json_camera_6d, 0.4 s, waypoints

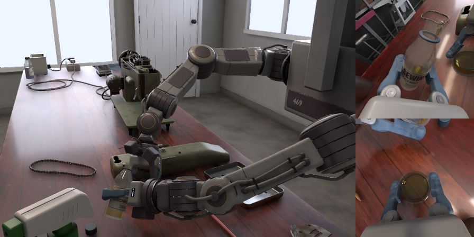R -89 186 786, -7 94 -33, -99 -5 9, 54. L -132 170 688, -84 14 53, 54 37 75, 39. Camera 468, 1 -94 -34
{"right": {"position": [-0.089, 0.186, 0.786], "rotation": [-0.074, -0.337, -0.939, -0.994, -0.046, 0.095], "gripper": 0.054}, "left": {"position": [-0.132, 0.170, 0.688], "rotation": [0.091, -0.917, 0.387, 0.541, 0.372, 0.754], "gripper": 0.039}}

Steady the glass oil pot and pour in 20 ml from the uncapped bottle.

{"right": {"position": [-0.089, 0.186, 0.786], "rotation": [-0.074, -0.336, -0.939, -0.994, -0.046, 0.095], "gripper": 0.049}, "left": {"position": [-0.132, 0.168, 0.679], "rotation": [-0.087, -0.993, 0.083, 0.474, 0.032, 0.880], "gripper": 0.034}}
